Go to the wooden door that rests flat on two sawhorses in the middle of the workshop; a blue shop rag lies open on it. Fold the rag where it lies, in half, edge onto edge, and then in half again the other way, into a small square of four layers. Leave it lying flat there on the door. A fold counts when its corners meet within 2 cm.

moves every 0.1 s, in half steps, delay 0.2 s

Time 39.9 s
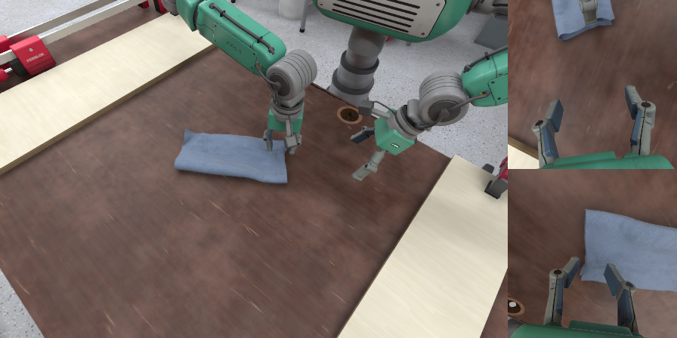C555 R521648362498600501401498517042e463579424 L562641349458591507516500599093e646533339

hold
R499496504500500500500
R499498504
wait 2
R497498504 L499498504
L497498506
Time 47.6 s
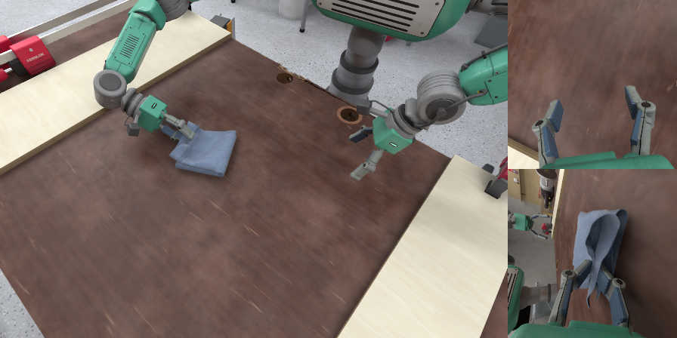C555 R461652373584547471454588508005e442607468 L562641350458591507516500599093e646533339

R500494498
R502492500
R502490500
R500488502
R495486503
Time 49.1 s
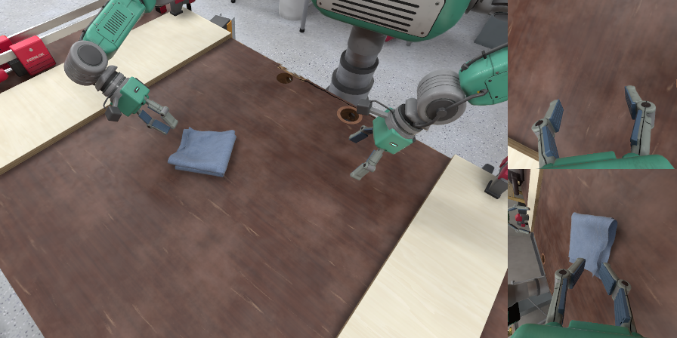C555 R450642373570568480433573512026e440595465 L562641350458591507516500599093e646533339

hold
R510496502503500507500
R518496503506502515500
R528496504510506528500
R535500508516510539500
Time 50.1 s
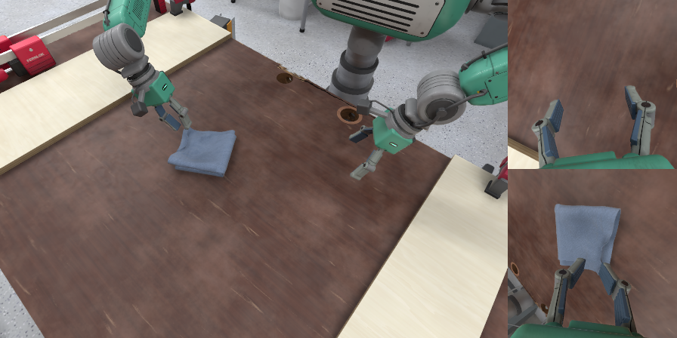C555 R458642375539591487413541527026e438586467 L562641350458591507516500599093e646533339

R551522508519510546500e520484438
R536532506514508537500e521502443
R518540503510506526500
R506540503
R502534502
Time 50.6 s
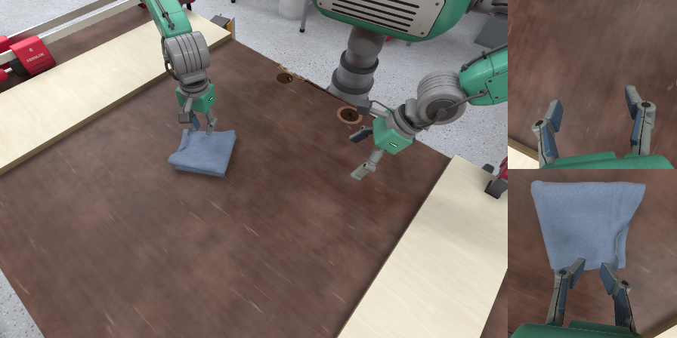C555 R470648377499600501408499539026e441581456 L562641350458591507516500599093e646533339

R502520502500500500500
R502508502500500500506
R500504502
R495504503500500500512
R493504505498500498500
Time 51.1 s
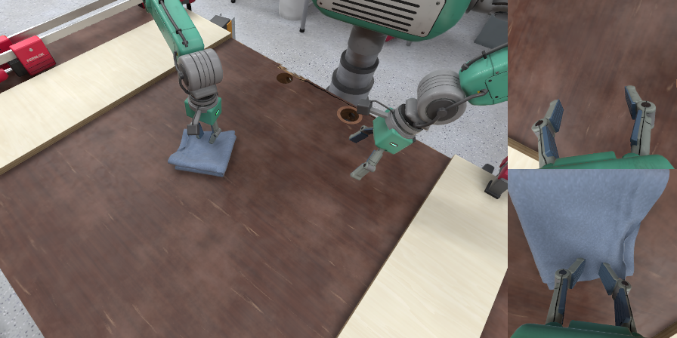C555 R471656378494600503409493540025e442584453 L562641350458591507516500599093e645533339

R493502505498500498509
R493502505498500498500
R495502503498500498505
R493502505
R493502505499500496505
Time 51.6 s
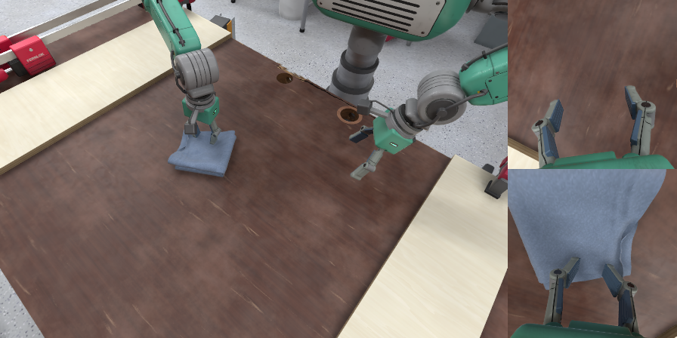C555 R470656378495600502408495540042e442584454 L562641350458591507516500599093e645533339

R491502507
R493500505499502496504
R493500505
R495502505
R495502505500500498500e499512504
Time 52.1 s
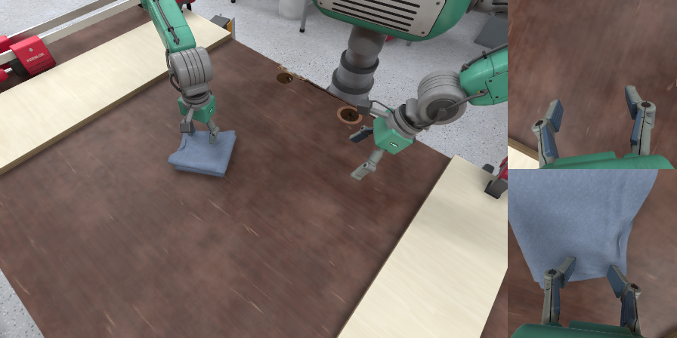C555 R468656379498600501408497540056e441584457 L562641350458591507516500599093e645533339

hold
hold
hold
R500496502
R500486502
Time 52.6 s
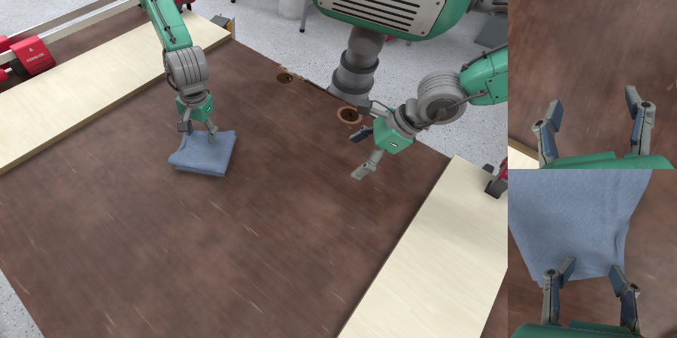C555 R467656379500600500409499540058e440585458 L562641350458591507516500599093e645533339

R498466498
R498446489
R500438474
R502444462e514484466
R506462464
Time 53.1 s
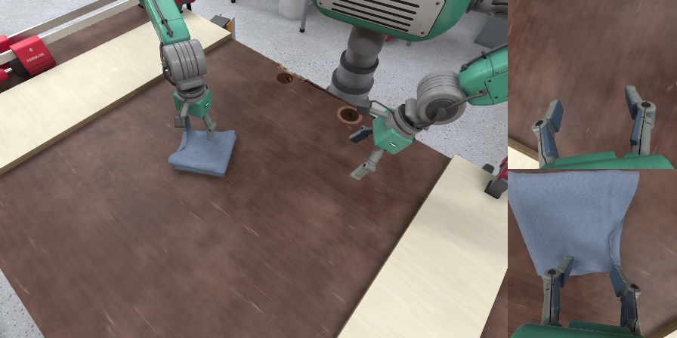C555 R467650378500600501409499541060e440582458 L562641350458591507516500599093e645533339

R504480474
R504490488
hold
hold
R502496500
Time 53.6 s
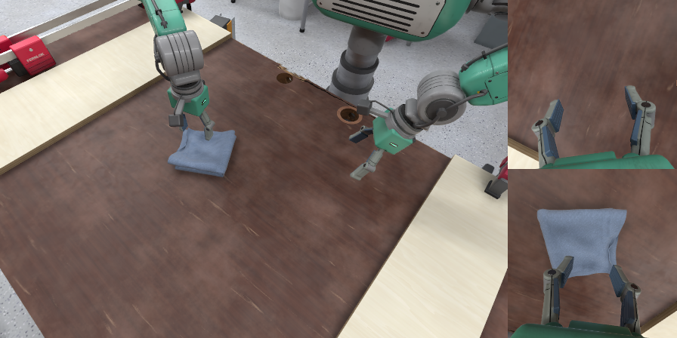C555 R467642371500600501409499541060e443579452 L562641350458591507516500599093e645533339

R502496500498498500496
R506502501500494502500
R508512503501488504483
R514524502501478504500
R516536503501468506477
R513542504501470506500e506522489
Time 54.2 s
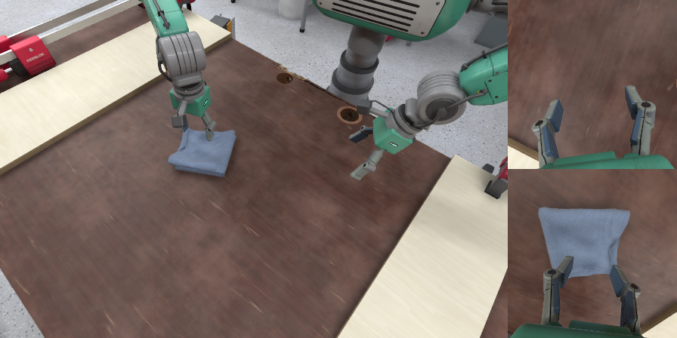C555 R468644371498600501407498537059e443579451 L562641350458591507516500599093e645533339

R508542503501478504500e506526491
R504534503e506522491
R502524500e506516491
R502514500
R502506500500500500506
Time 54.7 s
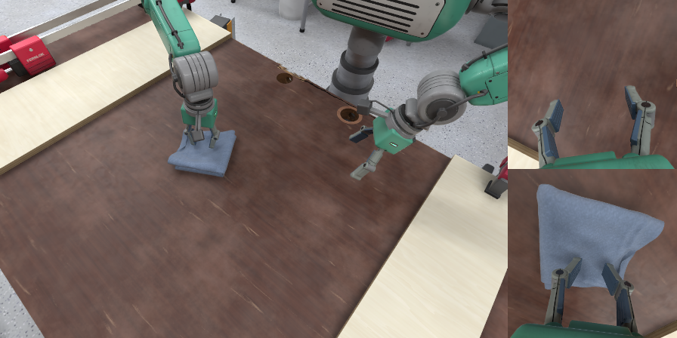C555 R470654371494600501402494516036e444583449 L562641350458591507516500599093e646533339

R498504502
R495504503500500500511
R493504503
R495502503498500498505
R493502503
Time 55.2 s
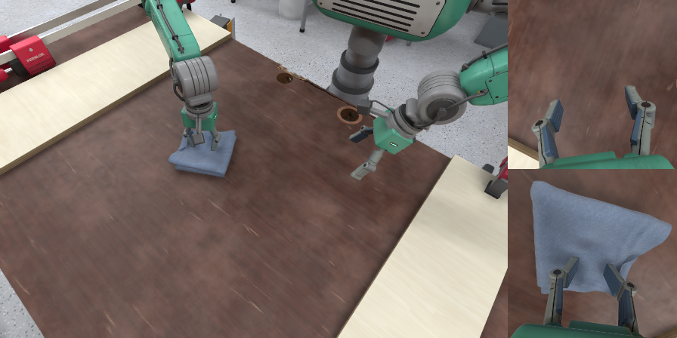C555 R470656371495600501401495516046e444584449 L562641350458591507516500599093e645533339

R493502503501500496504
R493502503
R493500503500502498506
R491502505498502498500
R493502505
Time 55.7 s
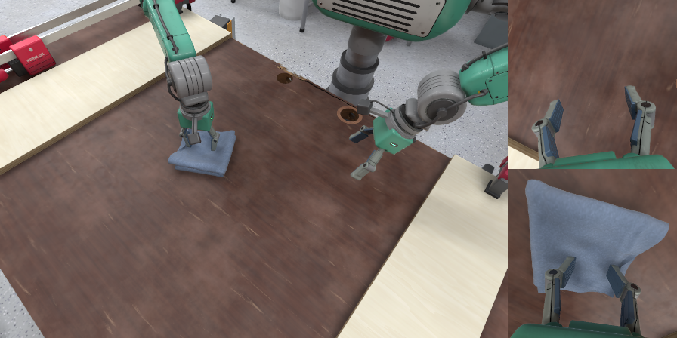C555 R468656371498600501401498516055e444585450 L562641350458591507516500599093e646533339

R493500503500500498500
R495502503500500498500
hold
hold
R500502502500500500497
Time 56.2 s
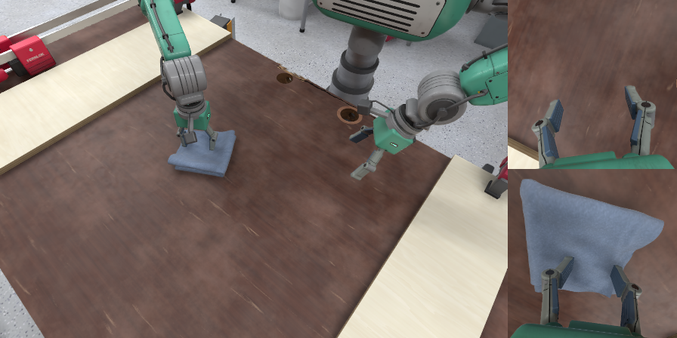C555 R467656371500600500401500516062e443585452 L562641350458591507516500599093e646533339

R500502502500500500508
hold
hold
hold
hold
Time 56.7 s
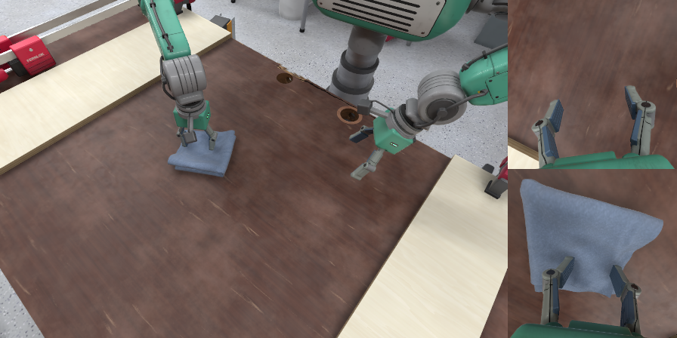C555 R467656371500600499401500516060e443585452 L562641350458591507516500599093e646533339

hold
hold
R499496504
R500486502
R499464496
R499446484e507484483
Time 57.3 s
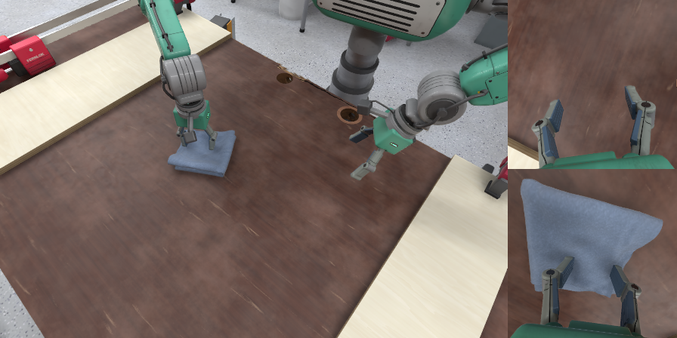C555 R467656372500600500401500516061e443585452 L562641350458591507516500599093e646533339

R492446460e516486466
R487462443e527492446
R484490435e532502440 Le498506498
R485514441e533514445
R491534466
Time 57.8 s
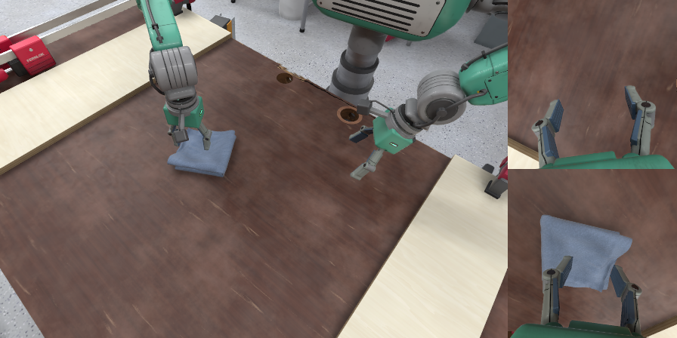C555 R464646362500600500401500516062e445581447 L562641350458591507516500599093e645533339

R496534487
R500532500
R502524500
R502514502
R502508502
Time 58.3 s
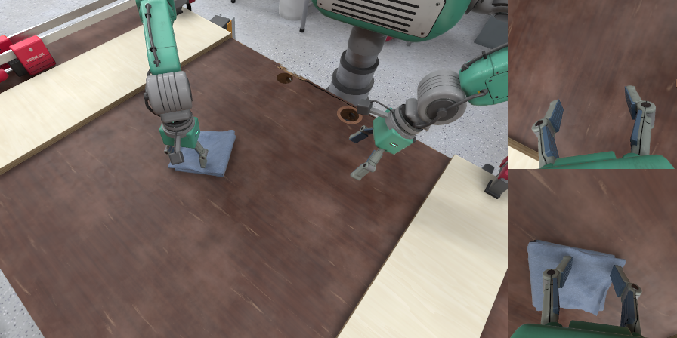C555 R462654356500600500401500516062e450585439 L562641350458591507516500599093e646533339

hold
hold
R500500502
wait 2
R502494502
R502486502
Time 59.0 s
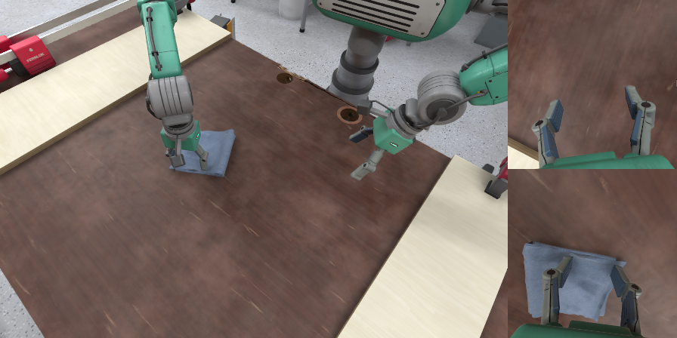C555 R462656356500600500401500516062e450586439 L562641350458591507516500599093e645533339

R502470502
R500452502500500500508e501488496
R497434506e498480500
R494424513500500500520e495470507 Le501506496
R483422528e484468524
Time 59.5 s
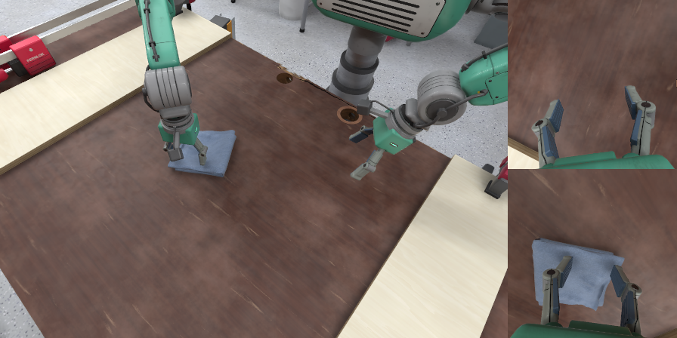C555 R462649356500600500401500516062e450583439 L562641350458591507516500599093e645533339

R473432544502500500528
R463436555
R458448562500500500512
R450458569e472490562
R450466571500500500504
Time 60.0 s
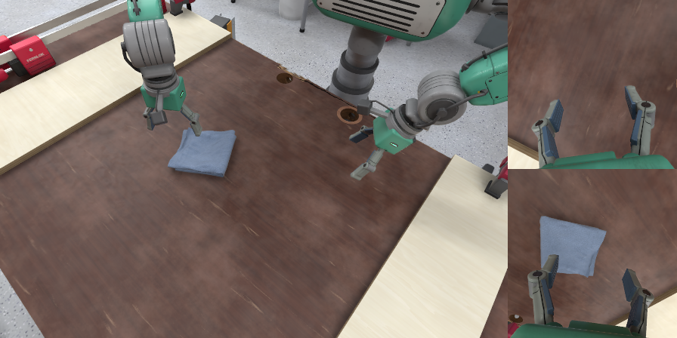C555 R456632365500600500401500516099e445575448 L562641350458591507516500599093e645533339

R447472575
R447478575
R448484573e484502562
R453488565e487506553
R466492549 Le501506496
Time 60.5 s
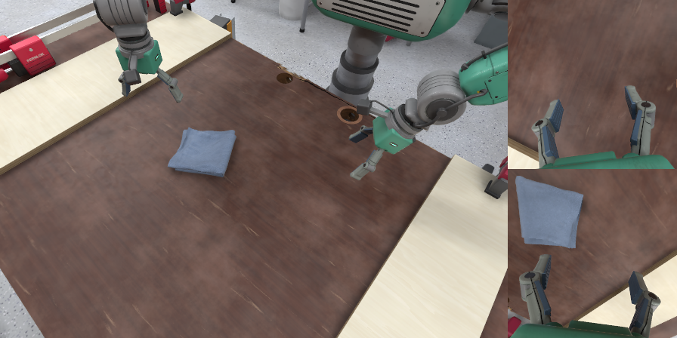C555 R441625384500600499401500516110e437572468 L562641350458591507516500599093e645533339

R479494531
R493496515502500500500
R499494504
hold
hold
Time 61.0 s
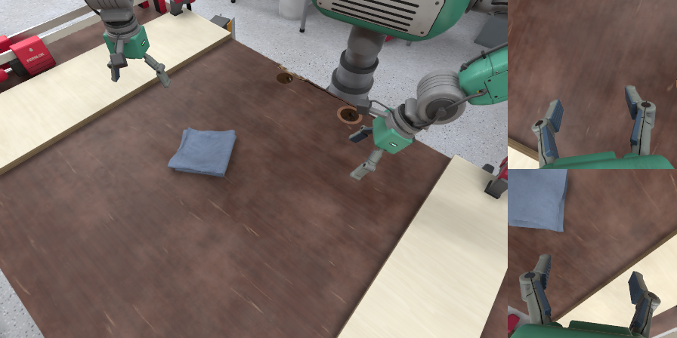C555 R434624393500600500401500516110e435573479 L562641350458591507516500599093e646533339

hold
hold
hold
hold
hold
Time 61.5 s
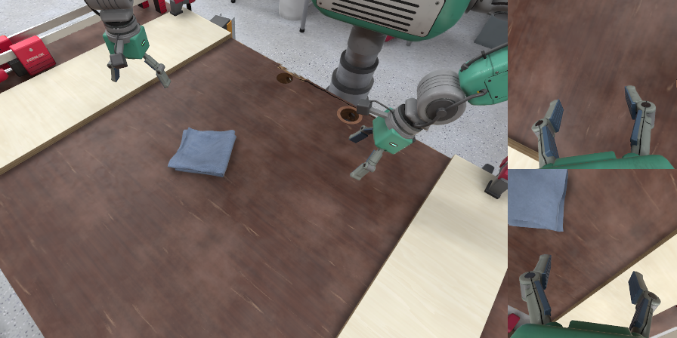C555 R434624393500600500401500516110e435573478 L562641350458591507516500599093e646533339

hold
hold
hold
hold
hold
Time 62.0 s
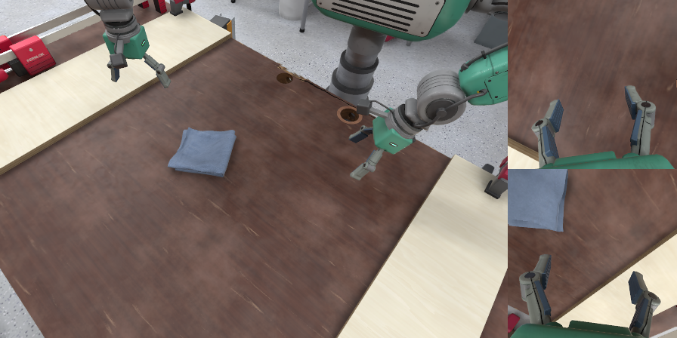C555 R434624393500600500401500516110e435573478 L562641350458591507516500599093e646533339

done
